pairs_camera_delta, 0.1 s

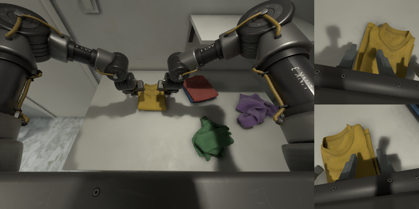R 46 -87 694, -12 7 99, 98 14 11, 44. L -116 -84 692, 10 7 99, 98 -19 -9, 45. Base. Head 0 54. Camera 573, 0 -58 -81

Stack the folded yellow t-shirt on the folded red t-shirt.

R: position x=-2 y=+7 z=+3 rotation rx=+1.6 ry=-0.6 rz=-5.9 | L: position x=+3 y=+7 z=+3 rotation rx=+1.6 ry=+0.2 rz=+6.2 | base forward=+0 left=+0 turn_left=+0.0 | head pan=+0.0 tilt=-0.1
